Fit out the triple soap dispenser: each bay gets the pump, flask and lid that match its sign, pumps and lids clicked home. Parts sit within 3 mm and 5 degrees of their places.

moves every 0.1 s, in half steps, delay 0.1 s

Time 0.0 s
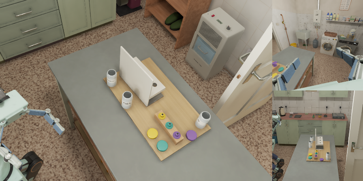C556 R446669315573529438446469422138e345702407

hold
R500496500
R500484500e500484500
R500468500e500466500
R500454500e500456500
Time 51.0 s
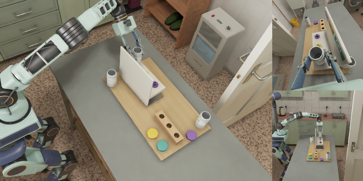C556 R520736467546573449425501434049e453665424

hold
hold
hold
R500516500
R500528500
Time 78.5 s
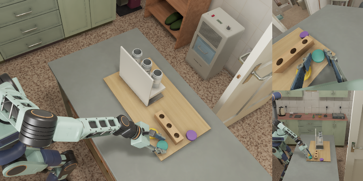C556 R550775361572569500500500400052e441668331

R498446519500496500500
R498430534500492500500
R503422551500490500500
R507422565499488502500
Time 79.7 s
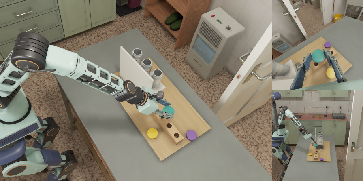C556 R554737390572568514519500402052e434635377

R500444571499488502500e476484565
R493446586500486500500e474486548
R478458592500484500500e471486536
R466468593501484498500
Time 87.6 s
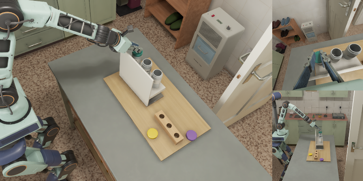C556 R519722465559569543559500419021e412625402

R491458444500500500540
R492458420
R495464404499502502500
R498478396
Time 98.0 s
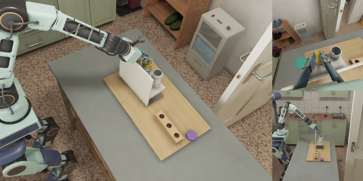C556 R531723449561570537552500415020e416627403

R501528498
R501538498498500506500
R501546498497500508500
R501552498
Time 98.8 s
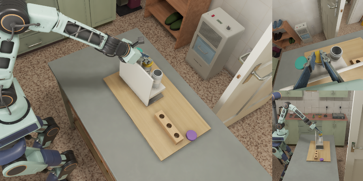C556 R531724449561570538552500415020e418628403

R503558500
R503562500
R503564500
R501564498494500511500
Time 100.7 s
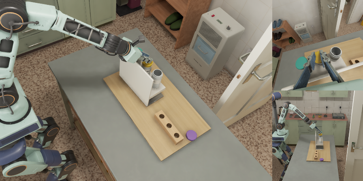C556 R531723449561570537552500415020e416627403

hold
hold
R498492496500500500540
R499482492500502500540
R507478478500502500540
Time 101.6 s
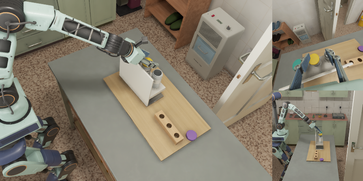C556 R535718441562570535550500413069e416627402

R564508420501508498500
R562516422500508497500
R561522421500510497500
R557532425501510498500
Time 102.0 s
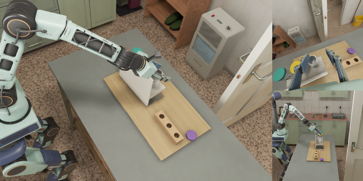C556 R548720423565569532544500410069e425630399

R554542423501510498500
R551552423500508497500
R545556428500508497500
R542560428501510498500
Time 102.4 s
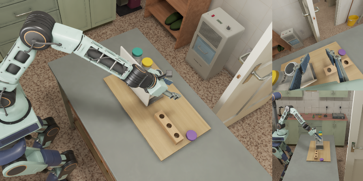C556 R560729406567569528539500408069e437637395

R539562429501508498500
R538562430500508497500
R538564430500508497500
R538568433500508497500
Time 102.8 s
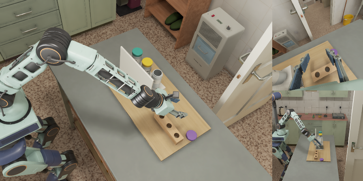C556 R569742391569568524533500406069e448646387

R538568436500508497500
R536562445501508498500
R531550458501506498500
R521536473
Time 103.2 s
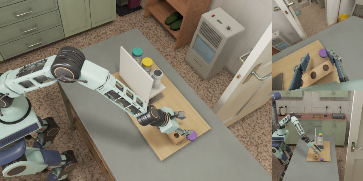C556 R577757377571567520528500404069e458658380

R513524487498502499500
R505510497
R503502500
hold
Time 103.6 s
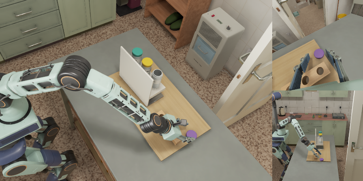C556 R580763373572567519526499404069e461664378

hold
R503506502
R508512503
R515524504
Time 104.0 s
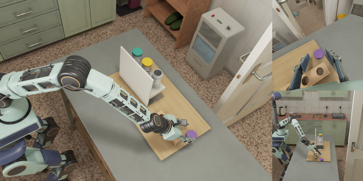C556 R581763373572567519526499403069e462665378

R522536505
R523540506
R523538506
R517526504
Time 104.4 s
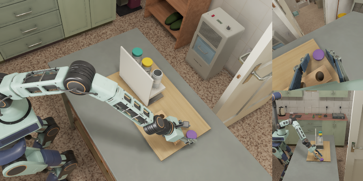C556 R585770374572567519526499404069e465672378

R510516503
R504506501
hold
hold
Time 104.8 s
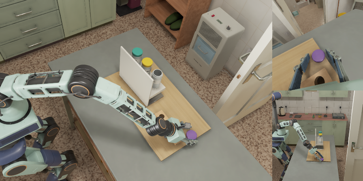C556 R588774375572567519526499404069e467676378

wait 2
R500500500500500500460
R500500500500500500460
R500500500500500500460
R500500500500500500460
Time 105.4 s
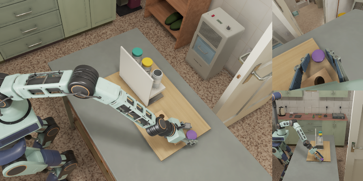C556 R588774375572567519526499404062e467676378

R500500500500500500460
R500500500500500500490
R500498500500500500490
R500488500500500500490
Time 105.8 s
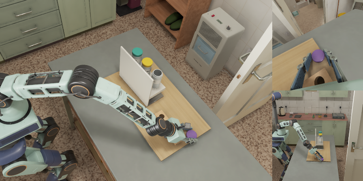C556 R588774375572567519526499403052e467676378

R498474503
R489454514500498500500
R479438529500494500500
R467426545502492501500
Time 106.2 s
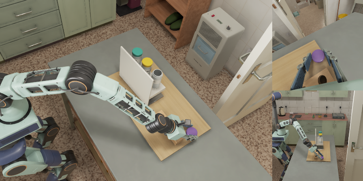C556 R586767377572566520527499404052e466672379

R458422556500490503500
R453424562499488502500
R450428565500486500500
R449428564502486501500
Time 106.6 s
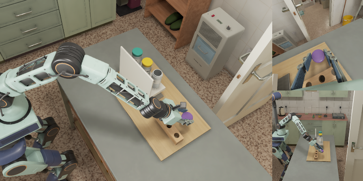C556 R577750389570567525534499406052e457656384

R449426567502486501500
R450430565499486502500
R449432567499486502500
R447434570502486501500
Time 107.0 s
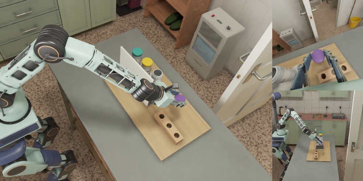C556 R566734404567567532544499410052e445643389

R444438573502486501500
R440452575500484500500
R440466575500486500500
R443486572502488501500
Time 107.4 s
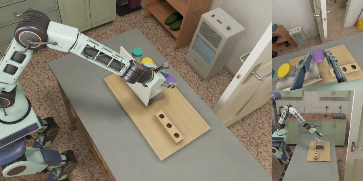C556 R553722420563567539553499415052e433634394

R449504564500488503500
R464510545500490500500
R479508527
R491504511
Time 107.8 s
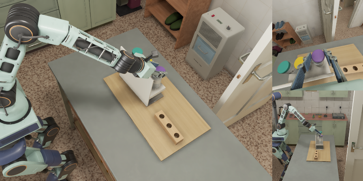C556 R543722432560567544559500419052e426630395

R498502503
hold
hold
R500508500
R500516500
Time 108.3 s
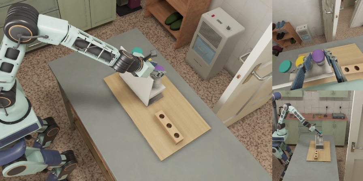C556 R543723433560567544559500419052e425630395

R500520500
R500518500
R500516500
R500512500
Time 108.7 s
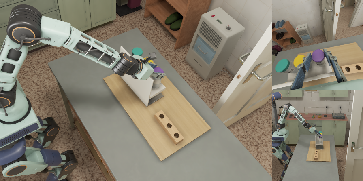C556 R543727433560567544559500419052e427631395

hold
R500504500499500502500
hold
hold
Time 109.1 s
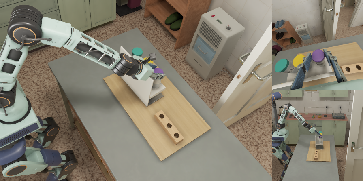C556 R543727433560567544559500419052e428631395

R500504500500498500513
hold
hold
hold
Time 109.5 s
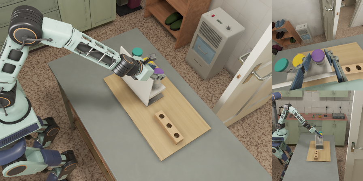C556 R543728433560567544560500420063e428632395

hold
R500490500
R498482499
R497476498
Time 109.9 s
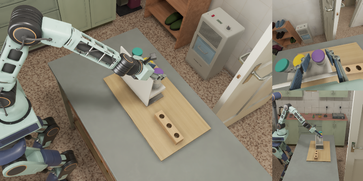C556 R543727433560567544560500420065e428631395

R498478499
R500486500
hold
hold
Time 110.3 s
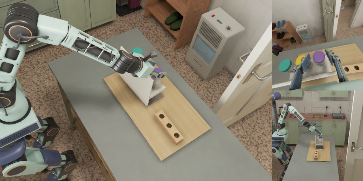C556 R542723432560567544560500420065e426630395

R500500500500502500460
R500500500500502500460
R500500500500500500460
R500502500500500500464
hold
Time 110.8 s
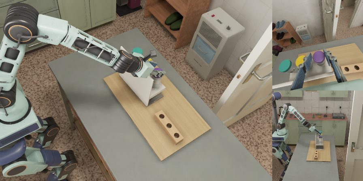C556 R542723433560567544559500419044e425630395

R500500500
R500502500
R502512501
R502524501500500503500
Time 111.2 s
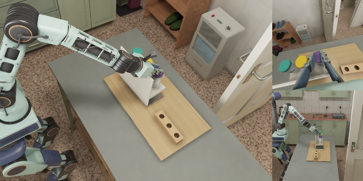C556 R542723433560567544559500419020e425630395

R502530501499500504500
R502538501498500506500
R502546501497500508500
R502554501
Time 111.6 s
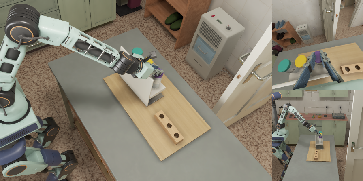C556 R542724433560567544559500419020e427631396

hold
hold
R502558501495500509500
R502562501
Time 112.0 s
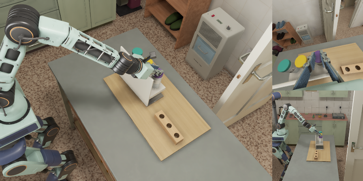C556 R542725433560566544559500419020e428631395

hold
hold
R502542501495500509500
R502522501496500505500
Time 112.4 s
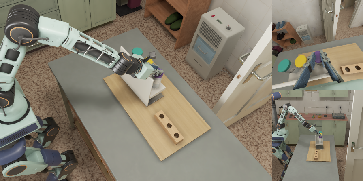C556 R542725433561566544559500419020e428631395

R502504501498500503500
R502490501499500502500
R502488501
hold
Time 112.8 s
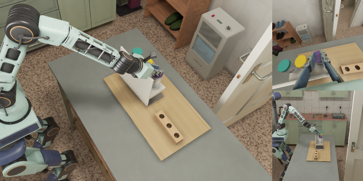C556 R543724433560567544559500419020e426631395

R500498500
hold
R498498499500500500540
R495490496500500500540
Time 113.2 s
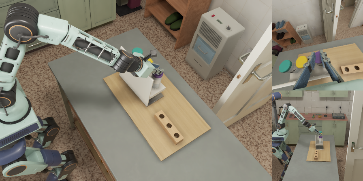C556 R543723433560567544559500419020e425630396

R491480493500500500540
R477464481500500500540
R458454469500500500537
R441448455
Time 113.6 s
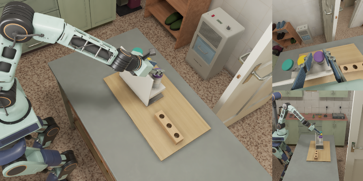C556 R540718431560567544559500419053e421628395

R431454448
R433464449
R441474455
R458484469
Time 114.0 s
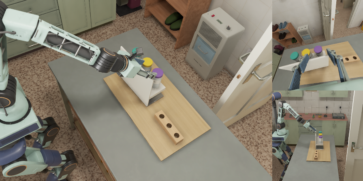C556 R526708420561566544559500419076e405622390

R474492482
R489498491
hold
hold
